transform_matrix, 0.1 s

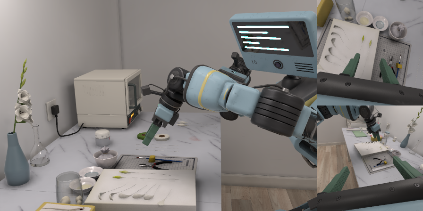R 418 -52 241, 42 86 -29, 89 -31 34, 110. L 641 290 156, 53 3 -85, 8 -100 1, 50. Camera 428 1247 513, 18 -95 -25, -98 -17 -3
right matrix: -0.197 0.888 0.416 0.418 0.397 -0.315 0.862 -0.052 0.896 0.335 -0.291 0.241; gripper: 0.110
left matrix: 0.847 0.077 0.526 0.641 0.071 -0.997 0.031 0.290 0.527 0.011 -0.850 0.156; gripper: 0.050

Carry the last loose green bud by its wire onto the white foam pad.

done
